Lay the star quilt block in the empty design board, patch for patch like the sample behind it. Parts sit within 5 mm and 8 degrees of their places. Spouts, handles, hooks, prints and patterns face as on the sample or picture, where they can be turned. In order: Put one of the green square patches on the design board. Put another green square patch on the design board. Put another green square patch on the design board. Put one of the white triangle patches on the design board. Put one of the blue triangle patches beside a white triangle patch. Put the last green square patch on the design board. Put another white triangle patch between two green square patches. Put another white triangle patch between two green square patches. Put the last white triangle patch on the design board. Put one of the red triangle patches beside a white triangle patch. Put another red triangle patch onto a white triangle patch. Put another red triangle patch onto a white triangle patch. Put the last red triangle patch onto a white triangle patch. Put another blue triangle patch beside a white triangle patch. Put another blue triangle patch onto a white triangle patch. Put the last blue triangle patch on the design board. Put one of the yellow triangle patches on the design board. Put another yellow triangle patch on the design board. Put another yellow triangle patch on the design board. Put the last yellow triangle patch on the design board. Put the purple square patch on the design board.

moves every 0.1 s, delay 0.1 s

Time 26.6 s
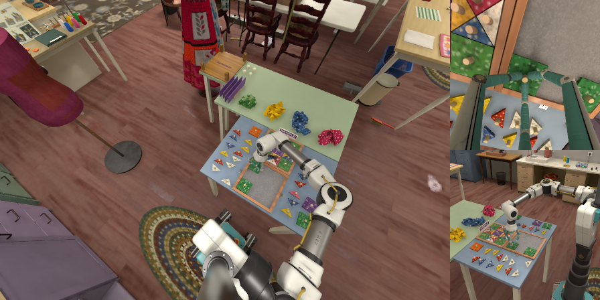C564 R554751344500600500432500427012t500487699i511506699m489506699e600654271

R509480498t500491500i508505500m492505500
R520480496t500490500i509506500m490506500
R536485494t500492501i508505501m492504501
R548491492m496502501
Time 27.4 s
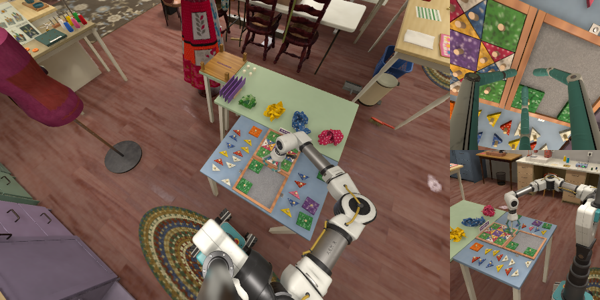C564 R575743341500600500432500426038t500475700i522513700m478512700e611650260

R562500490500499499500
R562500490
R562500490
R561500490499499500500
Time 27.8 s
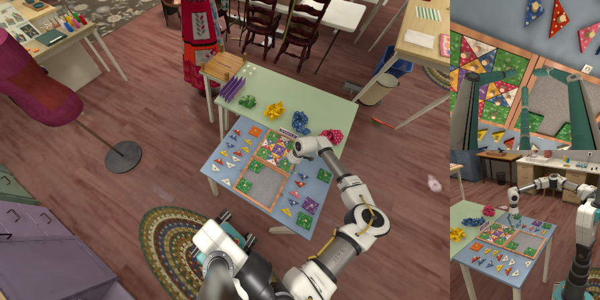C564 R597743338500600500433500426038t500475700i522513700m478512700e619651251

R561500490
R561500490
R561500490500499499500
R561500490
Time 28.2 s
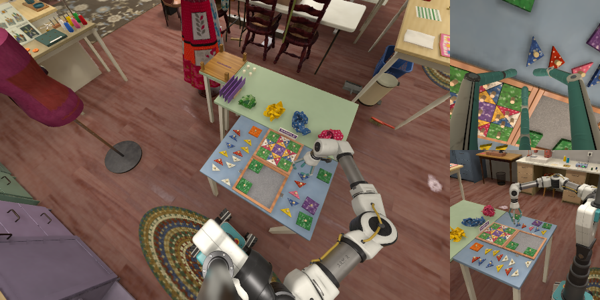C564 R622743335499600500434499425038t500475700i522513700m478512700e623652245

R561500489
R561501489
R560503489500499499500
R557505489
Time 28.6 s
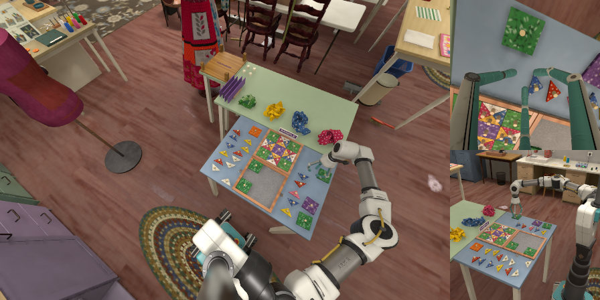C564 R644743332499600499434499425038t500475700i522513700m478512700e624655243

R547509490
R534512491
R520512493
R508510495
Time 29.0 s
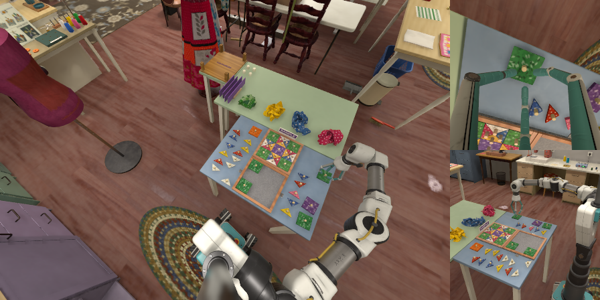C564 R661747329499600499435499424038t500475700i522513700m478512700e622659246

hold
hold
hold
R496506498500500500500t500503500i497498500m503499500
R496512499t500509500i492495500m508496500
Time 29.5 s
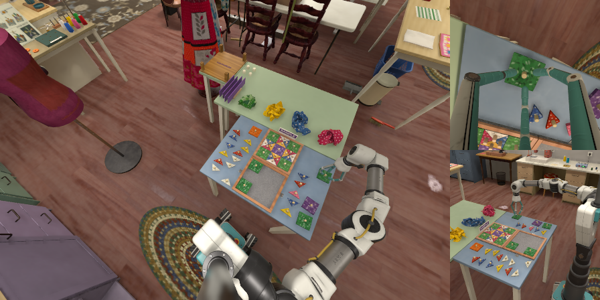C564 R663749329500600499435500424038t500475700i522513700m478512700e621661247

R496514498t500513500i489494500m511494500
R496511497t500503499i498499499m502499499
R496506497t500506498i493496497m507496497
Rt500503500i498498500m502498500
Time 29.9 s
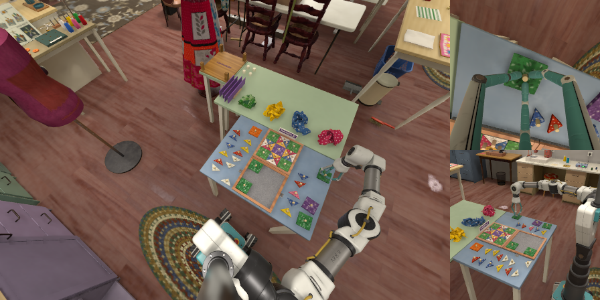C564 R663753329499600499435499424017t500486699i513508700m487508699e620663249

R495501497t500503501m502499501
Rt500501501i499499501m501499501
Rt500503499i496498499m504498499
Rt500504498i495497498m505497498
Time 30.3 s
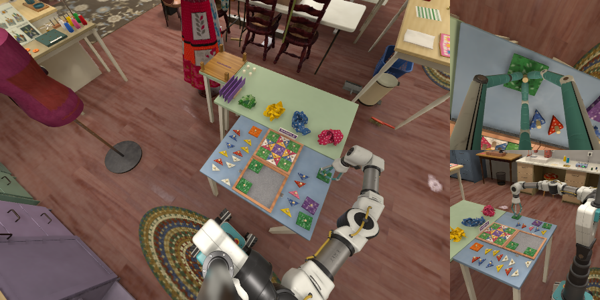C564 R663754330500600499435499424011t500488700i511506699m489506699e619664249

Ri495497498
R496498496
R496489496
R495478497t500503500
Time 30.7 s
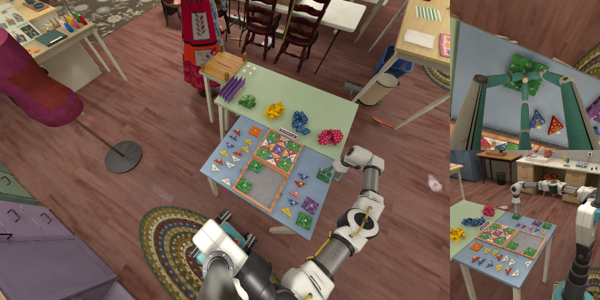C564 R663754329500600499435499424009t500489699i510505699m491505699e619664249

R492464497
R487456497
R475460496
R462470496t500504499m505497499e503481493
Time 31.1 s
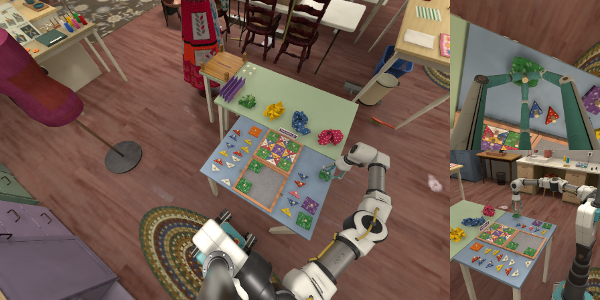C564 R662746329500600500435499424009t500489699i510505699m491505699e622658246

R449483496500500500500i495498499e504486492
R441492496
R437498496i494497498m505497498
R436501494
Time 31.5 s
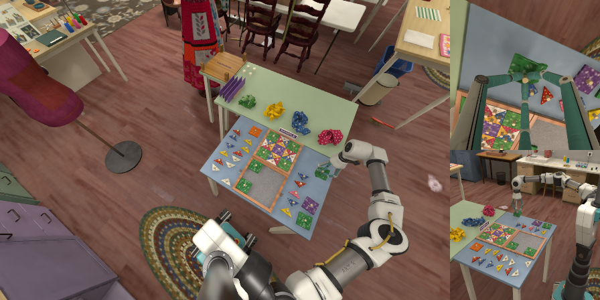C564 R646736329500600500435500424008t500490699i509505699m491505699e626649239

R435500495
R434501495500501500500m506497498
R435501495
R435501495
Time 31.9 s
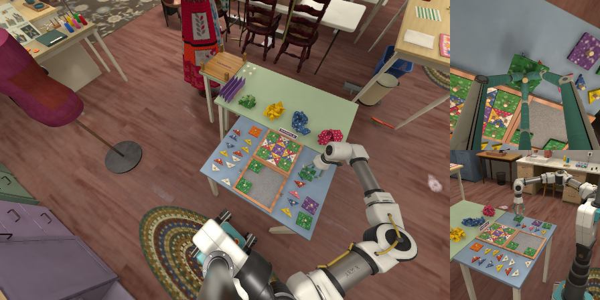C564 R625736327501600500435501424008t500490699i509505699m491505699e627647237

R435500495t500504498
R435500495
R439504495
R445508496
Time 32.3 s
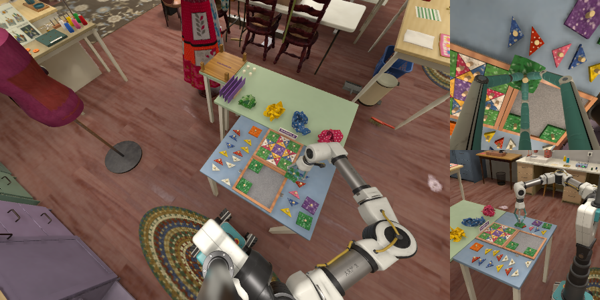C564 R603736325501600500434501424008t500490699i509505699m491505699e626645239

R457514497
R470518498
R484517498
R493514498
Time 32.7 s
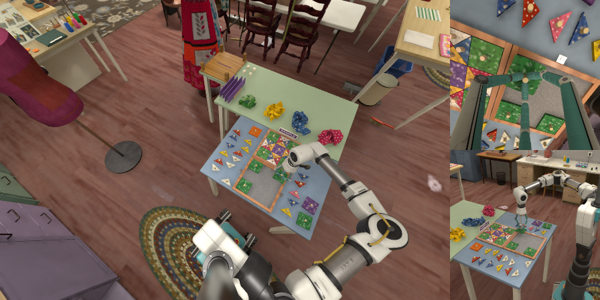C564 R587740324501600500434501424008t500490699i509505699m491505699e623646244

R497509499
Rt500504499i495496498m507497497
hold
hold
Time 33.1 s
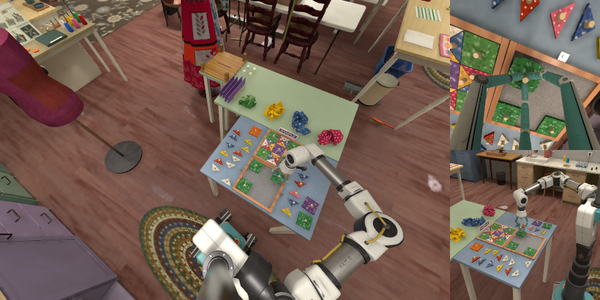C564 R586743324500600500434500424008t500490699i509505699m491505699e623648245

R499500499
R499501499
R499506499e498505504
R499513499500501500500
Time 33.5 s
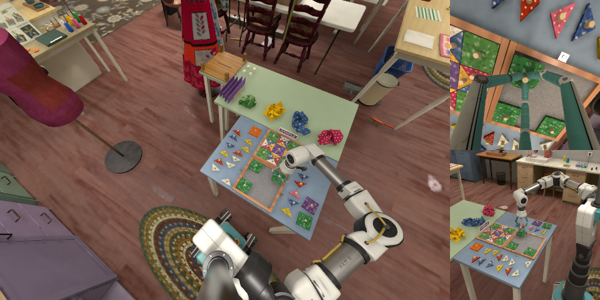C564 R586744324500600500434500424008t500490699i510505699m491505699e623648245

R499517500
R499518500
R500515500
R500512500
